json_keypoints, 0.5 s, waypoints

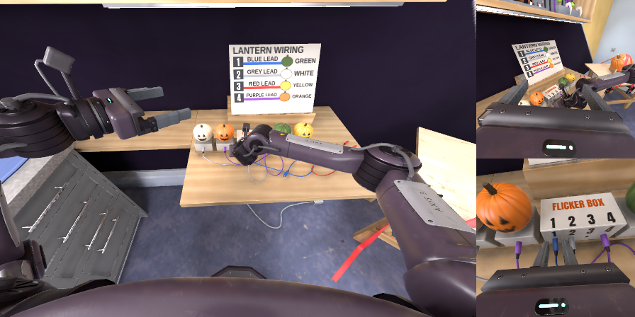R 627 4 51, 73 4 -68, 6 -100 0, 26. L 452 170 378, 71 -67 -19, -69 -72 -3, 110. Base. Camera 132 5 567, 65 2 -76, 4 -100 0
{"right": {"points": [539.2, -1.1, 132.4, 626.0, 26.9, 51.1, 628.6, -18.6, 51.0]}, "left": {"points": [365.9, 250.3, 400.5, 406.7, 122.5, 375.8, 496.4, 216.5, 379.6]}, "base": [0.0, 0.0, 0.000]}

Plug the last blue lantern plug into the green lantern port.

{"right": {"points": [511.5, -22.2, 162.6, 595.7, 14.5, 81.1, 602.1, -36.7, 81.1]}, "left": {"points": [366.3, 250.4, 400.5, 407.2, 122.6, 375.6, 496.8, 216.6, 379.6]}}
